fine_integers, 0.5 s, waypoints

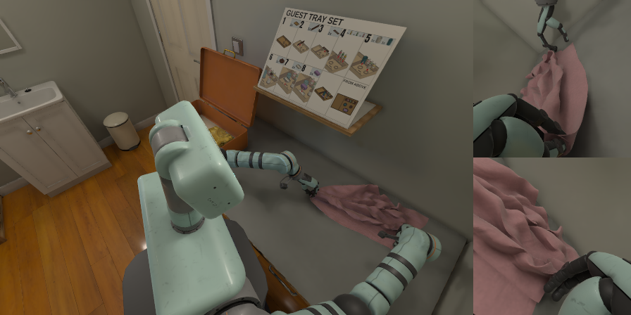R 681 -158 27, 4 1 -100, 91 40 4, 34, tips 13 16 104, 18 62 105, 3 63 105. L 514 133 44, 11 -8 -99, -79 60 -13, 0, tips 15 -42 102, 20 -50 106, 3 -44 104. Base. Camera 68 -251 836, 23 66 -72, 91 -40 -7
68149,-15770,2686,17028,26122,501,3378,1265,1628,10431,1767,6242,10524,320,6289,10523,51422,13299,4386,-13606,27510,-1810,0,1486,-4151,10182,2032,-5012,10649,304,-4404,10426,0,0,0

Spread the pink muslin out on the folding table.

68375,-14819,1505,14985,27402,538,3984,1264,1257,10430,1766,6532,10522,320,6562,10522,51409,13296,4381,-13608,27509,-1813,0,1485,-5166,9715,1706,-3400,10017,343,-4100,10279,-10,-3,0
